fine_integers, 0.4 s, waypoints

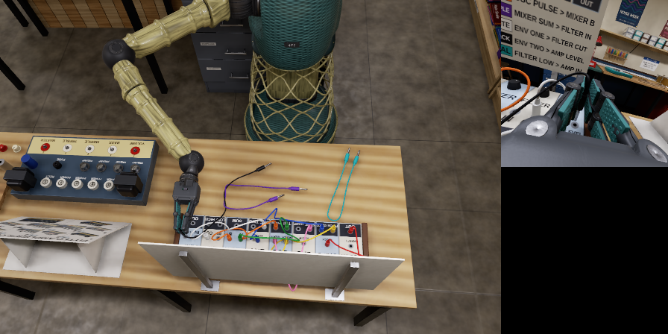R 988 -322 963, 100 1 0, 1 -100 -1, 12. Base. Camera 1381 20 2160, -46 -10 -88, -9 99 -7
98754,-32234,96316,-22154,-10,-22082,1206,0,0,0

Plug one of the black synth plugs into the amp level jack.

98695,-32429,95932,-22153,-9,-22084,37,8,1,-1
